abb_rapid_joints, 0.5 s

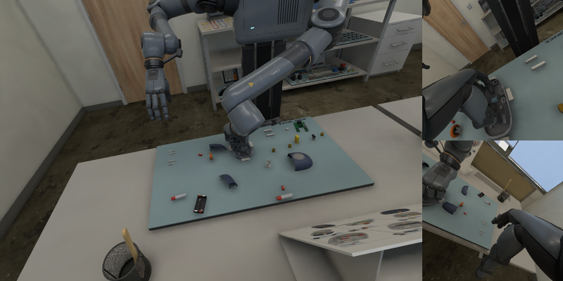R joints -62 65 33 144 49 -45 28, 350 -414 904, 0 0 -100, 100 0 0, 96, tips 17 -13 122, 29 106 123, 6 107 125, -18 107 121. L joints 73 -7 -76 40 111 -85 -106, 440 -164 770, -5 -1 -100, 94 34 -5, 10, tips 17 -27 108, 25 -64 109, 6 -44 70, -13 -41 61. Torso joints 639. Base. Camera 992 -180 1259, -77 -11 -63, -3 99 -14
T_ROB_R: MoveAbsJ [-62.2,64.5,32.5,143.8,49.3,-45.3,28.4], vmax, fine, tool0;
T_ROB_R: g_MoveTo 96.0;
T_ROB_R: Set_thumb [16.8,-12.7,121.9];
T_ROB_R: Set_index [29.1,105.9,123.5];
T_ROB_R: Set_middle [5.6,107.0,124.6];
T_ROB_R: Set_ring [-18.0,106.8,121.1];
T_ROB_L: MoveAbsJ [72.8,-7.3,-75.7,39.7,110.9,-85.3,-105.8], vmax, fine, tool0;
T_ROB_L: g_MoveTo 10.0;
T_ROB_L: Set_thumb [17.3,-27.4,107.7];
T_ROB_L: Set_index [25.5,-63.9,109.0];
T_ROB_L: Set_middle [5.6,-43.9,69.6];
T_ROB_L: Set_ring [-13.3,-40.8,61.3];
Set_torso [638.9];
Set_base [0.0,0.0,0.0];

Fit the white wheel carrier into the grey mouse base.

T_ROB_R: MoveAbsJ [-62.2,64.5,32.5,143.9,49.2,-45.4,28.5], vmax, fine, tool0;
T_ROB_L: MoveAbsJ [72.8,-1.9,-75.1,47.7,111.7,-83.7,-100.3], vmax, fine, tool0;
T_ROB_L: g_MoveTo 11.0;
T_ROB_L: Set_thumb [17.3,-27.3,107.8];
T_ROB_L: Set_index [25.8,-64.9,109.0];
T_ROB_L: Set_middle [5.6,-43.9,74.1];
T_ROB_L: Set_ring [-13.3,-39.9,66.2];
